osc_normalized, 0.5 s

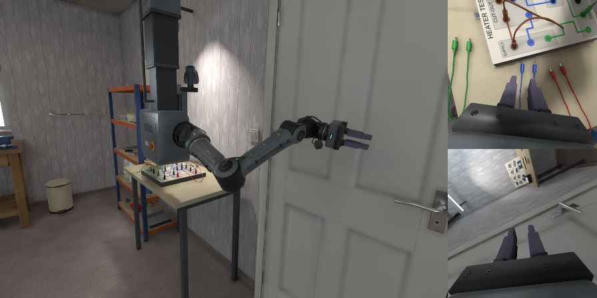R 382 -847 1232, 31 -94 -16, 19 22 -96, 25. L 309 652 898, -18 -45 -87, -93 36 0, 25. Base. Camera -455 -1172 1355, 58 79 -20, 81 -59 2

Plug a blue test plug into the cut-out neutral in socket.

[0.000, 0.000, 0.000, 0.000, 0.000, 0.000, 0.46, -0.078, -0.215, -0.275, -0.173, 0.061, 0.098, 0.46, 0.000, 0.000, 0.000]
